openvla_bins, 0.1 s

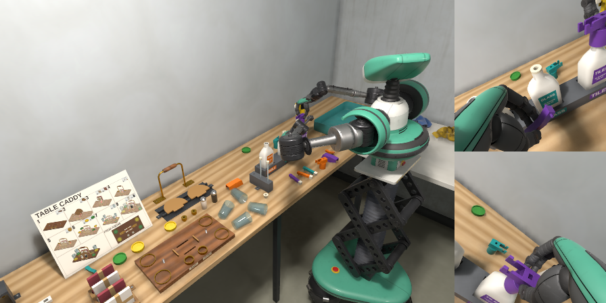R 447 -216 1931, 5 84 54, -70 -36 61, 19, tips 15 27 124, 23 61 126, 6 61 125, -10 42 56, -22 42 51. L 359 -32 1786, 29 69 66, 66 36 -66, 9, tips 15 -32 124, 24 -56 125, 7 -54 126, -10 -43 56, -22 -42 51. Base. Camera 1100, -7 -85 -52

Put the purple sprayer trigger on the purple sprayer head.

128 128 128 128 128 128 10 128 128 128 128 128 128 128 128 128 128 128 128 128 128 128 133 125 137 136 118 112 0 128 128 128 128 128 128 128 128 128 128 128 128 128 128 128 128 128 128
